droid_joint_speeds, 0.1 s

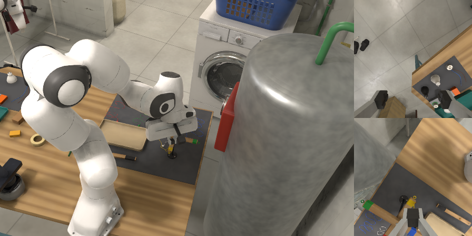R joints -45 -25 15 166 -11 45 -64, 314 -550 194, -21 -16 -97, -65 76 2, 0. L joints -64 67 85 96 -69 79 -188, 722 419 227, 6 -2 -100, -62 -79 -2, 80. Camera -525 -776 1218, 68 17 -72, 32 -95 7

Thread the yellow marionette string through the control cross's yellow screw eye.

[0.01, 0.04, 0.03, 0.00, 0.00, -0.04, 0.05, 1.00, 0.00, 0.00, 0.00, 0.00, 0.00, 0.00, 0.00, 0.00]
